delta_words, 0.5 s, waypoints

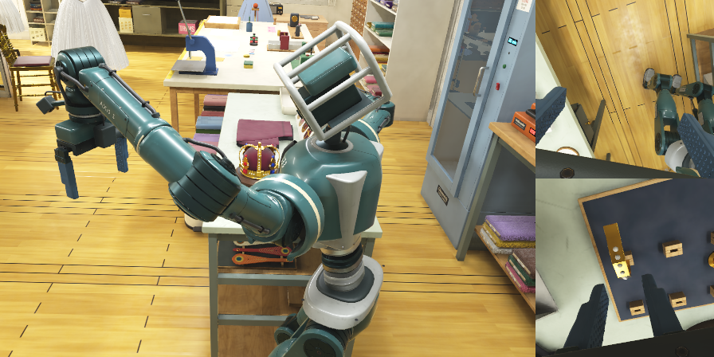R 303 736 1726, -9 100 -1, 1 0 -100, 34. L -298 413 725, 0 100 0, 48 0 88, 110. Base. Camera 870, 2 48 88, 100 -5 0

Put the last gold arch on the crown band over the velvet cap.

R right 1 down 42 away 1 tipaway 0 L right 0 B500500500
